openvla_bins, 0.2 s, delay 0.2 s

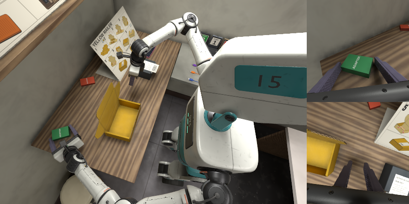R -128 -128 884, -26 43 86, 12 -87 47, 36. L -509 176 824, -66 -37 66, 71 -59 38, 104. Base. Camera 874, 9 -46 -88

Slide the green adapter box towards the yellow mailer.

128 128 128 128 128 128 73 128 128 128 128 128 128 193 128 128 128
